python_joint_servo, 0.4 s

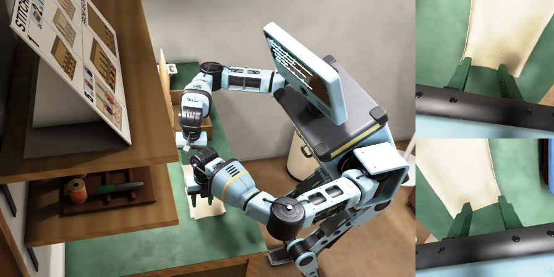R joints 120 34 -81 98 89 -97 -11, 534 -151 61, 0 2 -100, 97 -26 -1, 45. L joints 124 17 -88 83 91 -92 -30, 557 50 55, 0 0 -100, -99 11 0, 45. Torso joints 310. Base. Camera 904 947 1255, -27 -68 -68, -94 32 5
right.servo_j([2.094, 0.596, -1.415, 1.710, 1.548, -1.685, -0.197])
right.gripper.move(0.045)
left.servo_j([2.172, 0.294, -1.537, 1.456, 1.582, -1.609, -0.522])
left.gripper.move(0.045)
torso.move(0.310)
base.move(0.000, 0.000, 0.000)

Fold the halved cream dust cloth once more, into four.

right.servo_j([2.115, 0.630, -1.412, 1.759, 1.590, -1.682, 0.307])
left.servo_j([2.225, 0.444, -1.513, 1.661, 1.647, -1.647, -0.213])
